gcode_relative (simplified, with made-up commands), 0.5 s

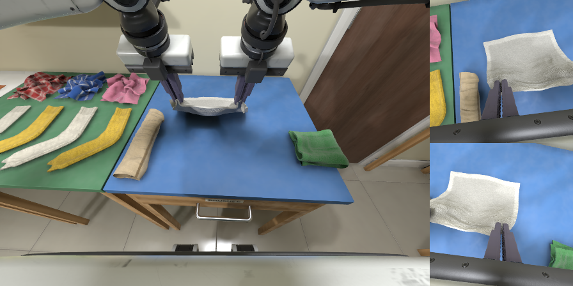R 502 -70 932, 38 3 -92, 2 -100 -2, 5. L 510 107 934, 39 -2 -92, -5 -100 1, 5. Base. Head 0 52. Camera 145 0 1180, 62 0 -78, 0 -100 0

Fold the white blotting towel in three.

T1 G91 G1 X-60.0 Y0.4 Z-9.6 A0.6 B7.8 C0.1 S7.0
T2 G91 G1 X-60.6 Y1.1 Z-9.6 A0.4 B8.2 C0.0 S6.6
